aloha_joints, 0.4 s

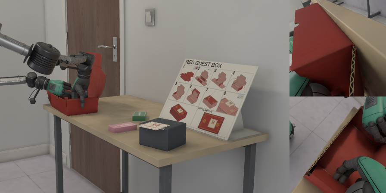R joints 67 23 -68 68 75 -76 -49, 544 -80 788, -2 -32 -95, 3 95 -33, 36, tips 16 24 124, 24 75 125, 6 76 125, -10 40 64, -21 39 58. L joints 17 22 -19 89 76 -29 -136, 612 124 800, 95 -4 -31, 5 100 4, 0, tips 16 -40 124, 17 -52 126, 7 -52 124, -10 -43 56, -22 -41 51. Torso joints 242. Base. Camera -214 -1623 1146, 58 80 -18, 81 -59 1
[0.299, 0.383, -0.333, 1.559, 1.322, -0.508, -2.366, 0.00, 0.016, -0.040, 0.124, 0.017, -0.052, 0.126, 0.007, -0.052, 0.124, -0.010, -0.043, 0.056, -0.022, -0.041, 0.051, 1.178, 0.397, -1.188, 1.189, 1.312, -1.332, -0.862, 0.38, 0.016, 0.024, 0.124, 0.024, 0.075, 0.125, 0.006, 0.076, 0.125, -0.010, 0.040, 0.064, -0.021, 0.039, 0.058, 0.242, 0.000, 0.000, 0.000]

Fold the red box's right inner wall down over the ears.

[0.274, 0.349, -0.306, 1.515, 1.487, -0.497, -2.515, 0.00, 0.019, -0.067, 0.111, 0.019, -0.036, 0.119, 0.005, -0.042, 0.119, -0.010, -0.043, 0.056, -0.021, -0.041, 0.052, 1.190, 0.373, -1.202, 1.165, 1.293, -1.341, -0.852, 0.44, 0.015, 0.019, 0.124, 0.023, 0.074, 0.126, 0.006, 0.076, 0.125, -0.010, 0.040, 0.066, -0.021, 0.039, 0.060, 0.241, 0.000, 0.000, 0.000]
